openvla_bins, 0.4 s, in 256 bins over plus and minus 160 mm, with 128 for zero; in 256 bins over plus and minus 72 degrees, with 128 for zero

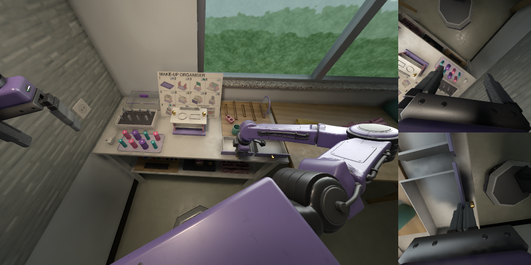R 223 111 762, 0 58 81, -6 81 -58, 5. L -356 -1 318, 0 58 81, -90 35 -25, 94. Base. Head -26 54. Camera 727, 0 -58 -81

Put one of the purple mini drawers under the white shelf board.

127 119 115 128 128 128 1 128 128 128 128 128 128 255 128 128 128 128 128
